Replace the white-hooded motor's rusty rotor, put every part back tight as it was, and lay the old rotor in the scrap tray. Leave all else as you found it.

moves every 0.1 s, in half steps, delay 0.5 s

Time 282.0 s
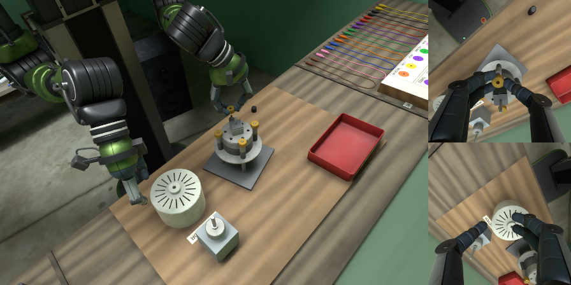C548 R449615322500600500472500596042t500470645i512529646m488529646e378582390 L499617381500600500600500504011t500514645i512486647m488486646e458582460

R570500576500492500500t500511497i500492498m500492498 L545534588501500502500
R587498591500490500500t500504500i500496500m500496500 L553550604
R595498600500490500500t500503501 L556562611
R596500604500490500500t500501502i500498501m500498501 L558570611500502500500
R596500604500490500500t500502500 L556572611
R596500604500488500500t500513495i500490497m500490497 L555574609500502500500
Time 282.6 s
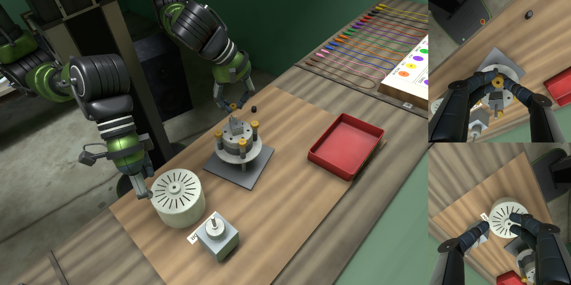C548 R453616326500600500471500596034t500473645i512525646m488525646e378582390 L502618385500600500600500504011t500514645i512486647m488486646e457582463

R596500602500488500500t500504499i500498499m500497499 L555574609
R595500600502488499500t500511496i500492497m500491497 L555574609500500500500
R584500590501490497500t500494503i500503502m500503502 L556576611500500500500
R568500575i500503502 L555574607500500500500
R543498550 L548572595
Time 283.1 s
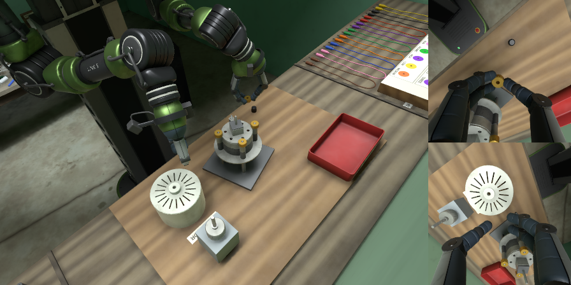C548 R471616345499600499464500593024t500479645i512520646m488521646e385582389 L514631407499600500600501503011t500514645i512486647m488486646e450582477

R521498526500498500500t500497501 L537568578
L523556553
L511544528
L504526511
L500512504500500500500
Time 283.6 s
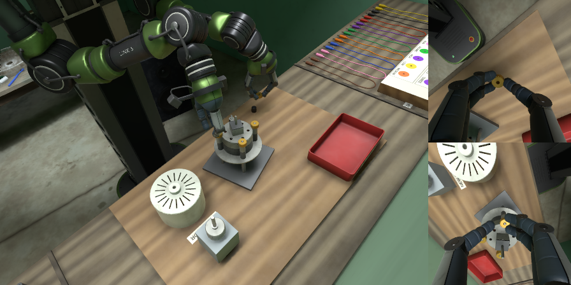C548 R488616363500600499458500591019t500482645i512518646m488517646e396580389 L525646428497600500600503503011t500514645i512486647m488486646e441580480

hold
L498500501
hold
hold
R501500502 Lt500494498i500507498m500505499
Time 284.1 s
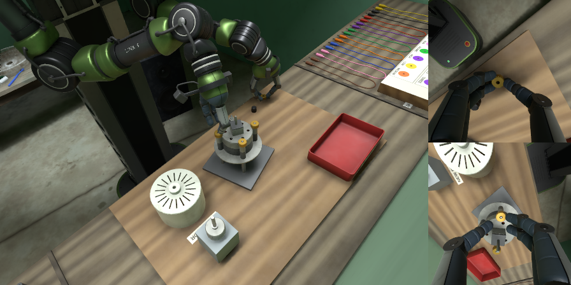C548 R490616365500600499458500591021t500480645i512518646m488518647e399579390 L529656436497600500600503503011t500514645i512486647m488486646e439580477

R503504503 Lt500498499i500502499m500502499
R505514502 Lt500501500i500499500m500499500
R503524501 Lt500502500i500498500m500498500
R501534502502498499500 Lt500503500i500497500m500497500
R498538501 L498496501t500504500i500496500m500496500
R498536501 L498484501t500507501i500494500m500494500
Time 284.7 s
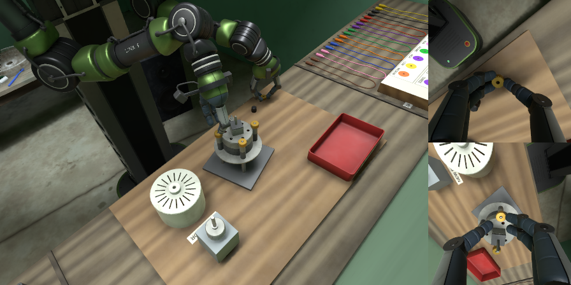C548 R490616365500600500458500591021t500480645i512518646m488518647e399579390 L529656436497600500600503503011t500514645i512485647m488486647e439580477

R498530501499500498500 L498472501i500496500
R498518501 L498464501t500504500m500497500
L498464501
L497474499
hold
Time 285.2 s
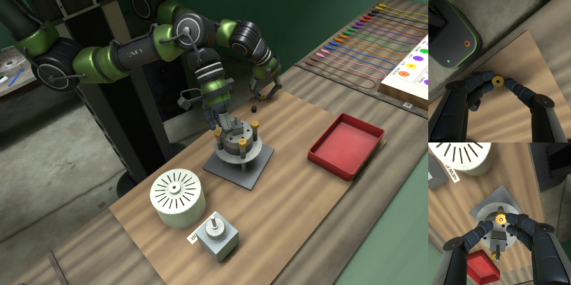C548 R491621366500600500457500590021t500480645i512518646m488518647e399579390 L529656436497600500600503503019t500518645i512482647m488482647e439581477

Rm500501501
hold
Rm500501501 L498498501
hold
hold
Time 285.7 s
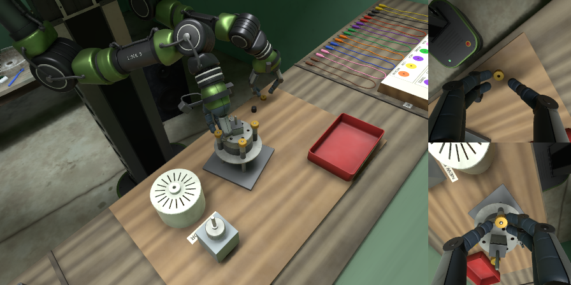C548 R491624366501600500457500590022t500480645i512519647m488518646e398580390 L529650436497600500600503503027t500523645i512478647m488478647e439580478

R493500498m500502501
R491494499t500499501i500499500
R498494505
R507494508
R520494501t500501500
R523496487m500499500
R504496477
R481498473
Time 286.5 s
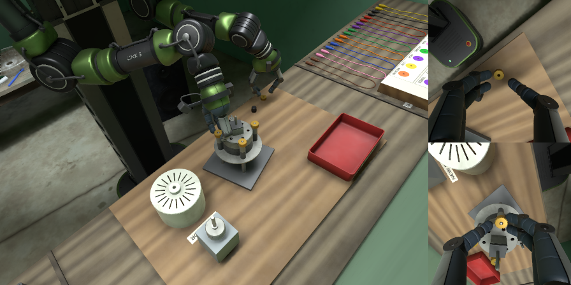C548 R491624365500600500457500590022t500479646i512519647m488519647e398580390 L529650436497600500600503503027t500523645i512478647m488478647e438580478

R459498471i500492498
R446500476i500490497
R448500505i500489497
R461500537i500496499m500492498
R493498548i500501500m500491497
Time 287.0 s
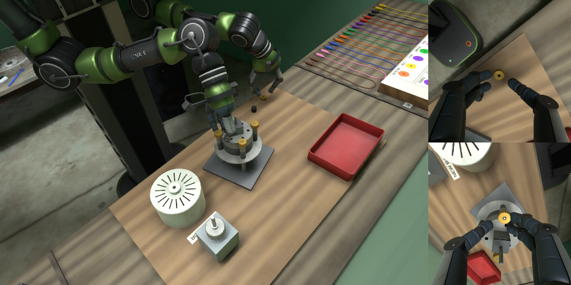C548 R493623364500600500457500590026t500480646i512526648m488519647e400579389 L529650436497600500600503503027t500523645i512478647m488478647e438580478

R522500541i500502501m500497499
R545498534i500502501
R557498530t500502499m500501501
R548500501t500506498
R527498466t500507498
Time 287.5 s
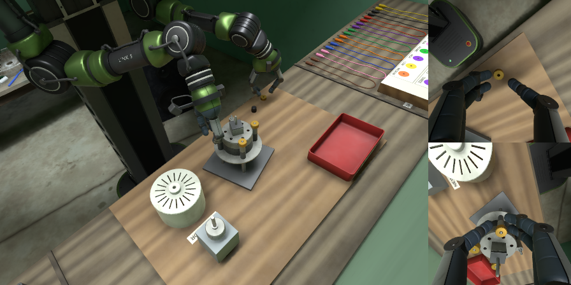C548 R485623365500600500457500590021t500480646i512516646m488520647e393581390 L529650436497600500600503503027t500523645i512478647m488478647e438580478

R498498449t500503499
R469498454t500501500
R451500461t500499500
R442500471i500492498
R448500505i500491497
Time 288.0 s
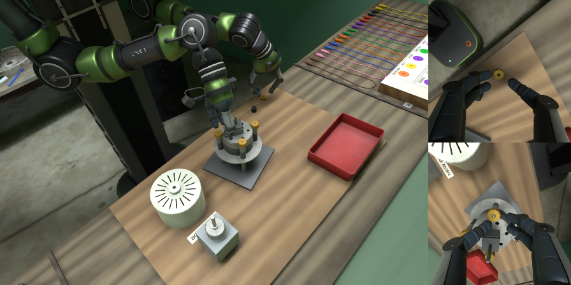C548 R493623369500600500457500590023t500479646i512519647m488519647e399579391 L529650436497600500600503503027t500523645i512478647m488478647e438580478

R464500540i500497499m500491497
R495498549m500491497
R523498543i500501501m500497499
R545498532m500500501
R556498528m500501501
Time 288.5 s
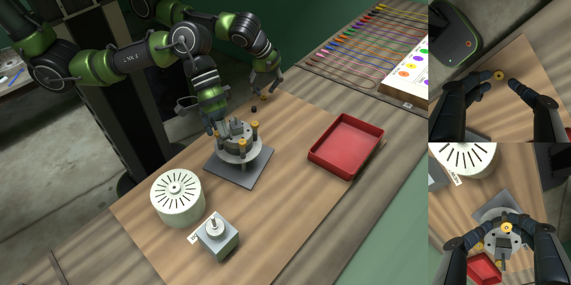C548 R488623362500600500457500590026t500480645i512520647m488527649e397580389 L529650437497600500600503503027t500523645i512478647m488478647e438580478

R548500501t500507499
R527500466t500508499
R498498449t500503500
R469498454t500500499
R451498461t500499500i500497499
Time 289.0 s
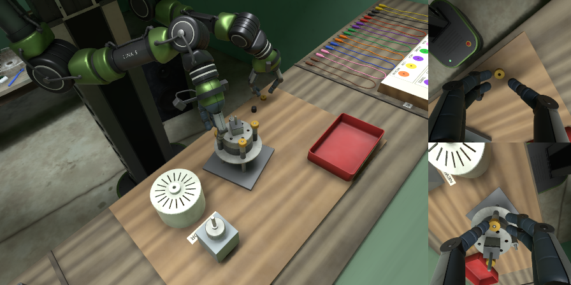C548 R489623368500600500457501591028t500474646i512519647m488518647e395580390 L529650436497600500600503503027t500523645i512478647m488478647e438580478

R442500471t500499500i500492498
R448500505i500491497
R464502540i500497499m500491498
R495500549m500491497
R523500543i500501501m500497499
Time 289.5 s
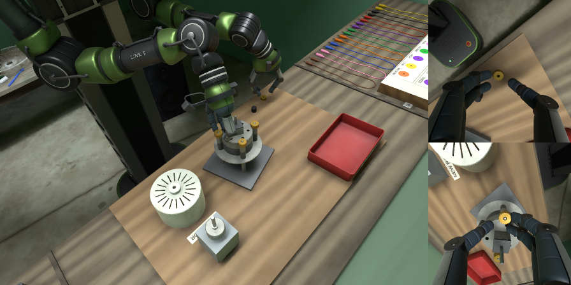C548 R492623364500600500457500590024t500481645i512526648m488519647e400579389 L529650437497600500600503503027t500523645i512478647m488478647e438580478

R545498532m500500499
R556498528m500501500
R548498501t500507499
R528498468t500507499m500501501
R498498451t500502500
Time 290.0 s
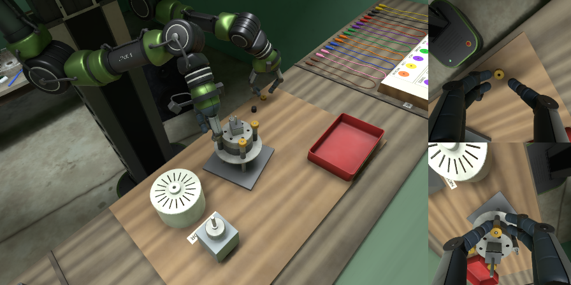C548 R485623367500600500457500590021t500480645i512518646m488518646e393581390 L529650436497600500600503503027t500523645i512478647m488478647e438580478

R469498454
R451498461t500499500i500497499
R442500471i500492498
R448500505i500491497
R464500540i500497499m500491498
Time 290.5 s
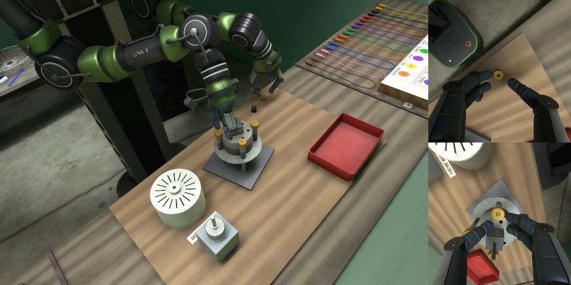C548 R494623367500600500457500590021t500481646i512519647m488519646e401579390 L529650436497600500600503503027t500523645i512478647m488478647e438580478

R495498549i500500499m500491498
R523498543i500501501m500497499
R545498532
R556498528m500501500
R548500501t500507498
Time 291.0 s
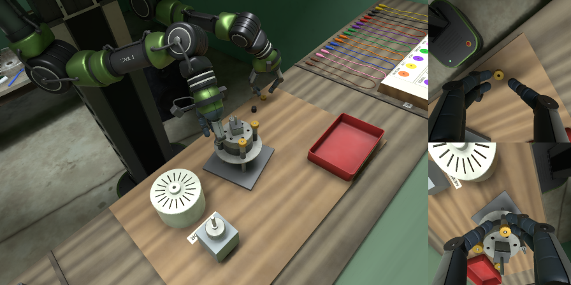C548 R486623363500600500457500590023t500480646i512518646m488523648e395580389 L529650436497600500600503503027t500523645i512478647m488478647e438580478

R527500466t500508498
R498498449t500503499
R469498454t500500501
R451498461t500499500i500497499
R442500471t500499500i500492497
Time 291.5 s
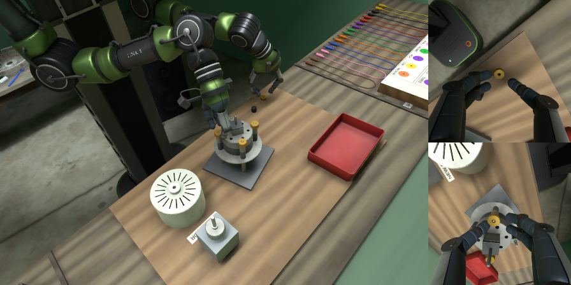C548 R492623369500600500457500590025t500477646i512519647m488518646e398580390 L529650436497600500600503503027t500523645i512478647m488478647e438580478

R448500505i500491497
R464500540i500497499m500491498
R495498549m500491498
R523500543i500501501m500497499
R545498532m500499500
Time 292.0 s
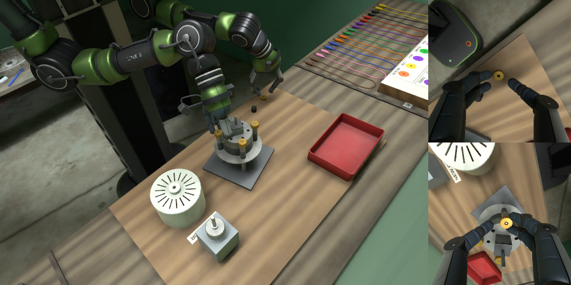C548 R490623363501600500457500590026t500480646i512523648m488524648e398580389 L529650437497600500600503503027t500523645i512478647m488478647e438580478

R554498528m500501500
R548500501t500507499
R528500468t500507499
R498498451
R471498453t500500499
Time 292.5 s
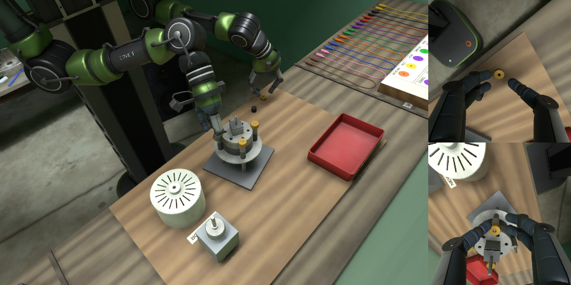C548 R487623367500600499457501590025t500476646i512519646m488518646e394581390 L529650436497600500600503503027t500523645i512478647m488478647e438580478

R451498461t500499500
R442500471i500492498
R448500505i500491497m500499500
R463500538i500497499m500492498
R495498549m500491498
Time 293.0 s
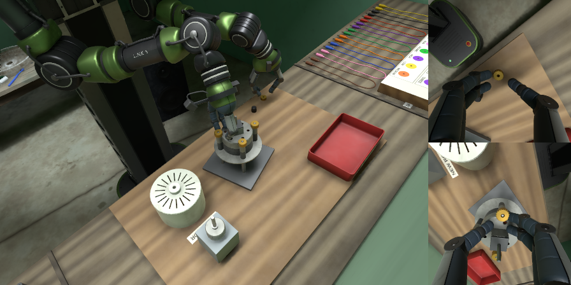C548 R494623365500600500457500590023t500481645i512524648m488519646e401579390 L529650437497600500600503503027t500523645i512478647m488478647e438580478

R523498543i500501501m500497500
R545498534
R552498529m500501500
R527500504t500507498m500501500
R497500475t500508498
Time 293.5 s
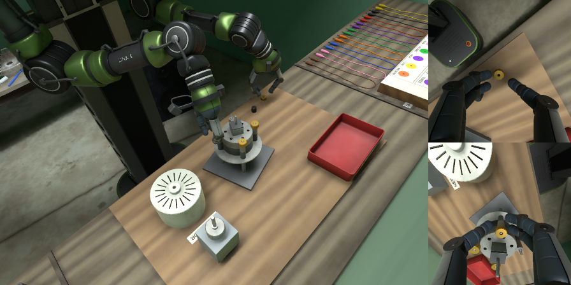C548 R485623365500600500457500590022t500480645i512518646m488520647e393581390 L529650436497600500600503503027t500523645i512478647m488478647e438580478

R483498466t500503499
Rt500500501
Rt500499500
hold
hold
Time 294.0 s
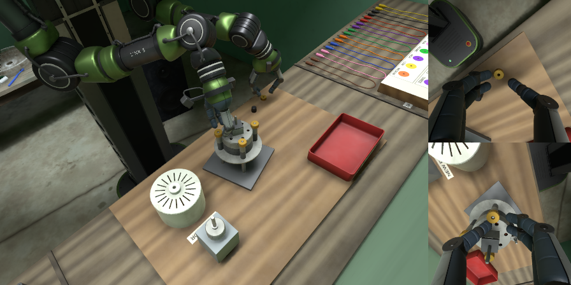C548 R492623369500600500457500590022t500479645i512519647m488519646e399579391 L529650436497600500600503503027t500523645i512478647m488478647e438580478

hold
R505498507
R513498510
R522498500
R523500487
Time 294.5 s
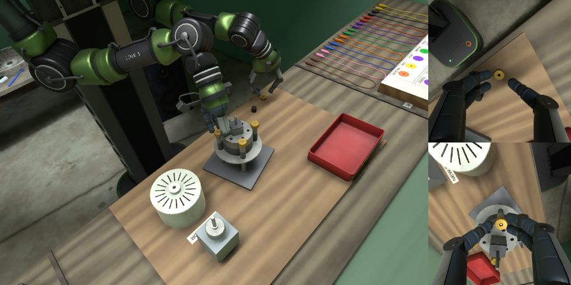C548 R490623365500600500457500590022t500480645i512519647m488519646e397580390 L529650436497600500600503503027t500523645i512478647m488478647e438580478

R504500477
R479500474
R457500472i500492498
R445500474i500490497
R448500505i500489497
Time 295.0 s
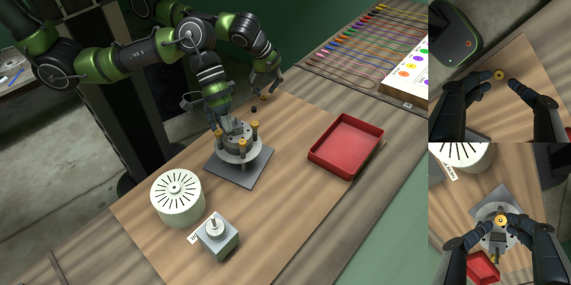C548 R492623366500600500457500590023t500480645i512521647m488519646e399579390 L529650436497600500600503503027t500523645i512478647m488478647e438580478

R461500539i500496498m500492498
R493498548i500501500m500491498
R522500541m500497499
R545498532
R557498530t500502500i500501501m500501500
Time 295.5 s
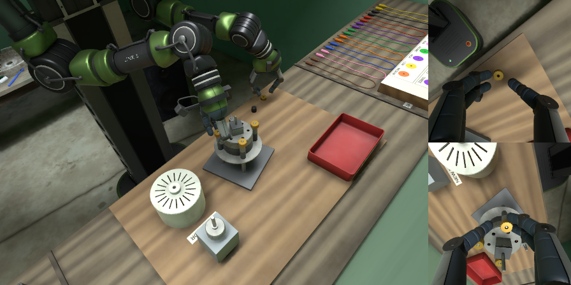C548 R488623362500600500457500590026t500480645i512519646m488527648e397580389 L529650437497600500600503503027t500523645i512478647m488478647e438580478

R547500499t500506499
R527500466t500507499
R498498449t500503499
R469498454t500501500
R449498462t500499500
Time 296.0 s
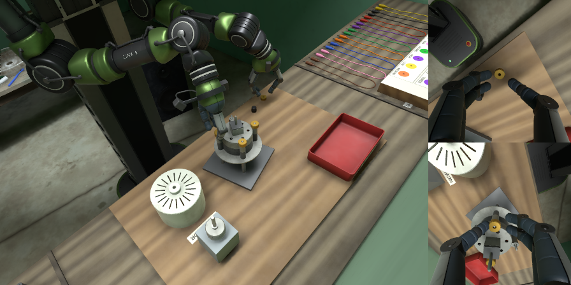C548 R489623368501600500457501590027t500474646i512518646m488518646e395580390 L529650436497600500600503503027t500523645i512478647m488478647e438580478

R443500470i500492498
R451500506i500492498
R467500541i500497499m500491498
R496500551i500500501m500491499
R523500543i500501500m500497500
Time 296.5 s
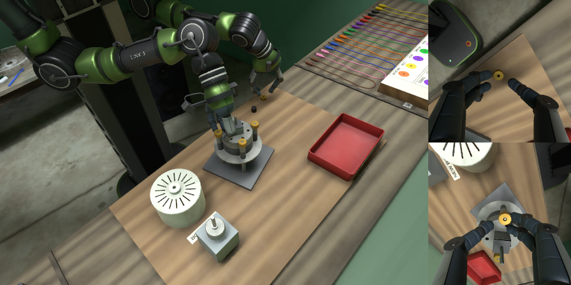C548 R492623364500600500457500590024t500481645i512526648m488519646e400579389 L529650437497600500600503503027t500523645i512478647m488478647e438580478

R545498532i500501500
R550498530m500501501
R526500505t500507499m500501500
R494500474t500507499
R482498464t500503499
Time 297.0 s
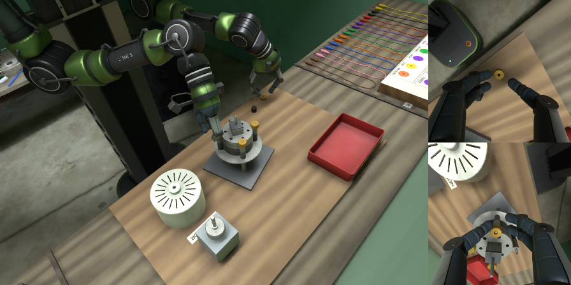C548 R486623367500600500457500590022t500479645i512518647m488518646e393581390 L529650436497600500600503503027t500523645i512478647m488478647e438580478

Rt500500499
Rt500499500
hold
hold
hold
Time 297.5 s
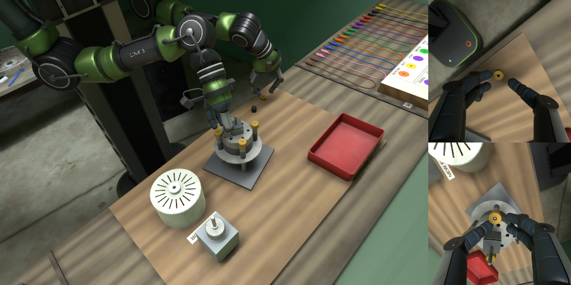C548 R491623368500600500457500590021t500481646i512519646m488518647e398580390 L529650436497600500600503503027t500523645i512478647m488478647e438580478

Rt500504500i500496500m500496500
Rt500505500m500495500
Rt500505500i500496500
Rt500505500i500498500m500495500
Rt500501500i500499500m500499500
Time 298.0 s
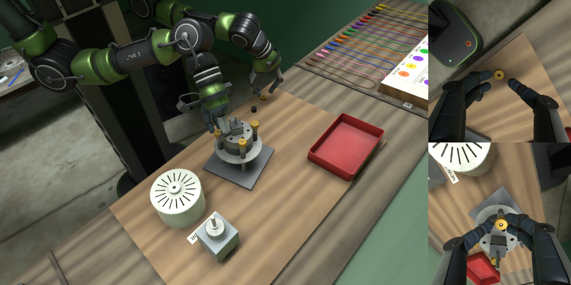C548 R490623365500600500457500590022t500480645i512519646m488519646e397580390 L529650436497600500600503503027t500523645i512478647m488478647e438580478

Rt500504499i500497499m500497499
Rt500507497i500494498m500494498
Rt500509496i500492497m500492497
hold
R497496499t500509496i500492497m500492497
R498494501
R498492501
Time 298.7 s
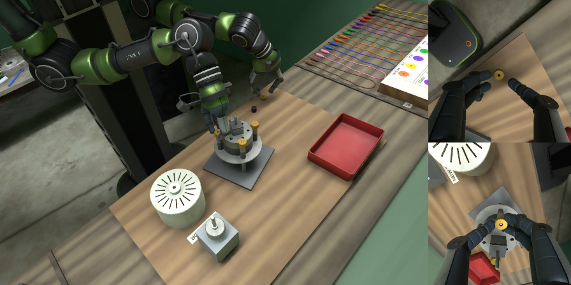C548 R490623365500600500457500590012t500485645i512515647m488514647e397580390 L529650436497600500600503503027t500523645i512478647m488478647e438580478

R498490501
hold
R498486501
R496474501
R496464501
R497468499
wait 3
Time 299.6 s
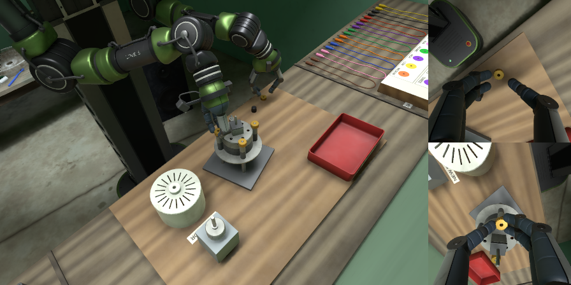C548 R490622365500600500457500590011t500486645i512515646m488514647e397580390 L529650436497600500600503503027t500523645i512478647m488478647e438580478

hold
R466504490 L492474479500498500500t500497500i500503500m500503500
R432512479501500502500 L485450456500494500500t500498499i500503499m500502499
R398526469 L477426430499490498500t500498500i500502500m500502500
R378536462503500501500 L469416409501488497500t500498499i500503499m500502499
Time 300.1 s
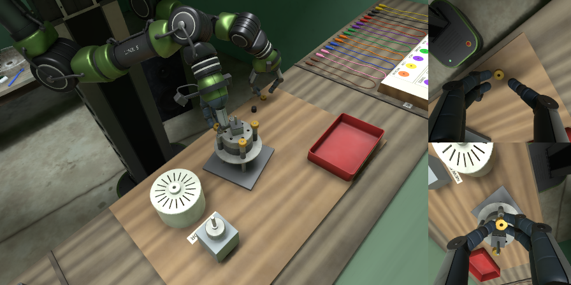C548 R490617365500600500457500590011t500486645i512515646m488514647e398580390 L529650436497600500600503503027t500523645i512478647m488478647e438580478

R368544459 L464414396501486497500t500499501i500501500m500501500
R364548459 L464414390500484500500t500498500i500503500m500502500
R364550459i500493498m500491497 L464414390500484500500t500495499i500505499m500505499
R364552459 L465414387500484500500t500500501i500499500m500500501
R368560459501500502500 L463414388500484500500
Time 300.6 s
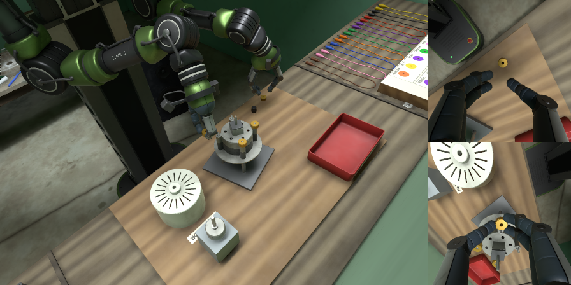C548 R480620362500600500457500590011t500486645i512515646m488514647e391581390 L527643429498600500600502506023t500521645i512481647m488480646e440580479

R374570463 L463414388500484500500t500503501
R384584466 L464414390500484500500
R396596470500498500500 L463414388500484500500m500499500
R413600476 L463416388500484500500
R434596480500500500500 L461422384500484500500
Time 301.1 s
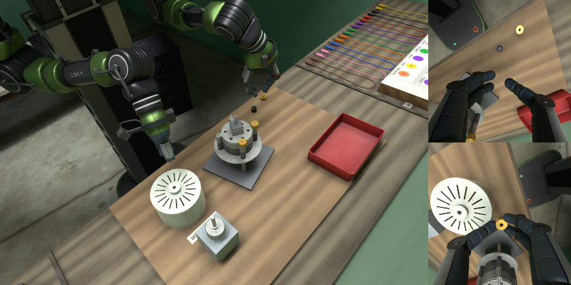C548 R454629353500600501457499590011t500486645i512515646m488514647e367582394 L521626408499600500599501516018t500518645i512484646m488483646e451582474

R457578489500500500500 L459444379500484500500
R477556496 L457470373500482500500
R491532499t500508497m500491496 L459506379500482500500
L464534390498484501500
L473556418
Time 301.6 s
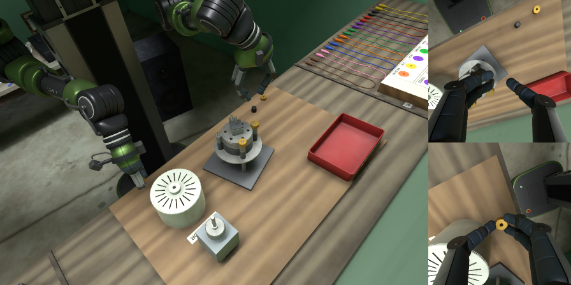C548 R433647346499600502456497590011t500486645i512515646m488514647e354579405 L514609385500600501596500527022t500520646i512481646m488481647e461581456

R499500503 L483564451498494501500
L491550478
hold
hold
hold
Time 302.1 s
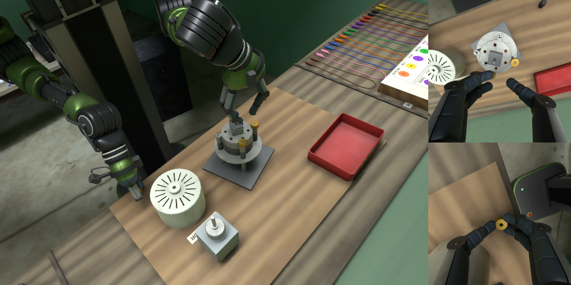C548 R430656345499600503456497590011t500486645i512515646m488514646e354578407 L507608362500600501592500538022t500520646i512481646m488481647e466576435

hold
L499500503
hold
hold
R501498504
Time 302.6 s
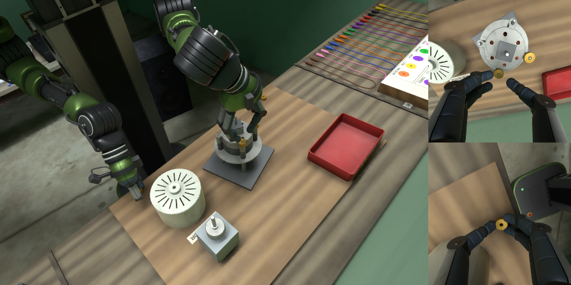C548 R429656345499600502456497590011t500486645i512515646m488514646e354578407 L505615357500600500592500540022t500520646i512481646m488481647e466574431

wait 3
Rt500506498i500494498m500493497 L501518502499498498500
Rt500502499i500498499m500498499 L501538502
Rt500499500i500501500m500501500 L499546503
Rt500498500i500502500m500502500 L499540503
Rt500497500i500504500m500503500 L499524503
R499496503t500496500i500504500m500504500
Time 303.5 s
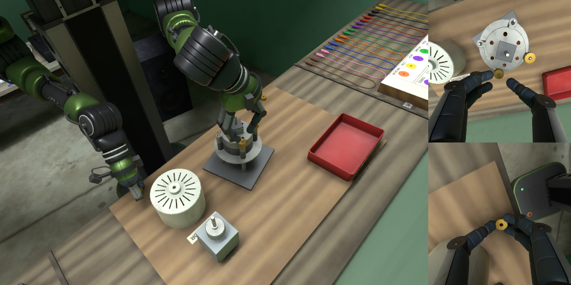C548 R430656345499600502456497590011t500486645i512515646m488514646e354578407 L505615357499600500592500540022t500520646i512481646m488481647e466574432

R499484503t500494500i500506500m500506500
R499472503i500504500
R501464502
R501464502
R499474503
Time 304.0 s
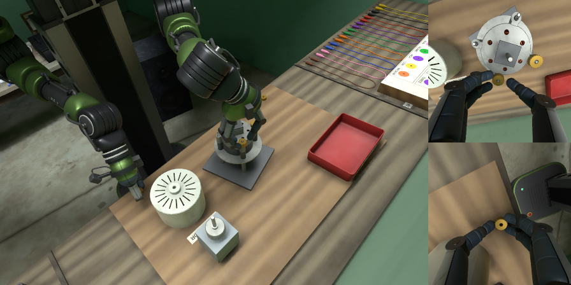C548 R430656345499600502456497590016t500483645i512517647m488516646e354578407 L505622357500600500591500540022t500520646i512481646m488481647e466575433

hold
hold
hold
hold
L493498509
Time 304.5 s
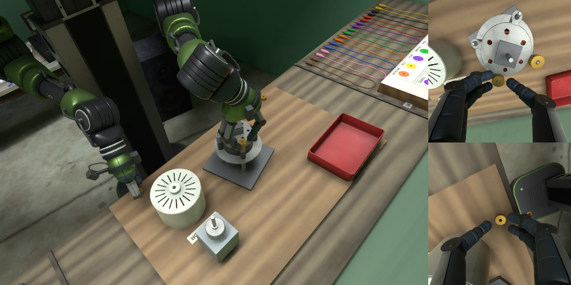C548 R430651345499600502456497590027t500477645i512522647m488522646e353578407 L505623357500600500591500540022t500520646i512481646m488481647e465575433

L489498517
L499498526
L513498527
R501498502 L523500508
L526500484m500503499
L528500461m500507498
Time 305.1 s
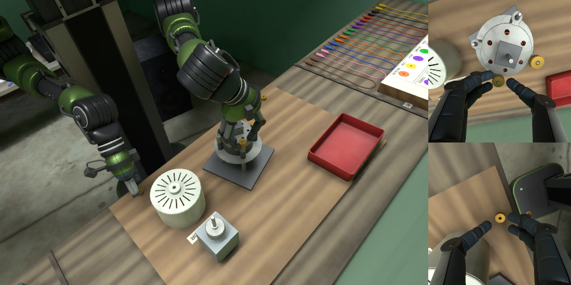C548 R430650345499600503456497590027t500477645i512522647m488522646e352578408 L505623357500600500591500540022t500520646i512481646m488481647e465575433

L524500450m500509498
L493498454m500508498
L460498468i500508499m500502500
L451498500i500508498m500499500
L458498531i500503500
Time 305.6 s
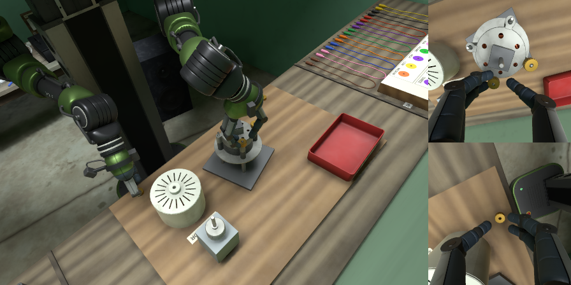C548 R429650345499600502456497590027t500477645i512522647m488522646e352578408 L507623358500600500592500540025t500520646i512481646m488475648e466576434

L469498553i500501500
L475500561i500499500
L501502553t500493498
L535500529t500492498
L551498499t500497499
